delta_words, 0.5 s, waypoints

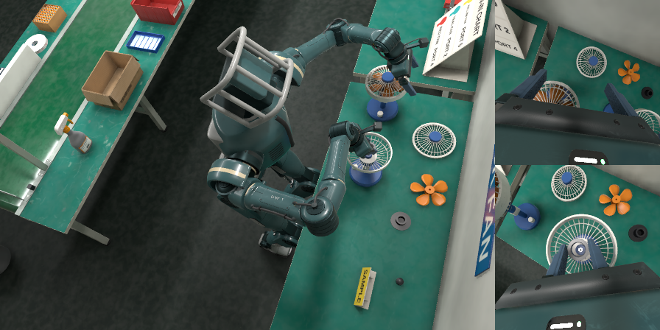R 176 1245 661, 48 86 19, 35 1 -94, 38. L 345 1188 878, 49 86 -12, -23 0 -97, 110. Base. Camera 1463, -18 88 44, 98 20 0

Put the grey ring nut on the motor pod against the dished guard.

R left 2 down 39 near 1 tipaway 0 close 11 L right 0
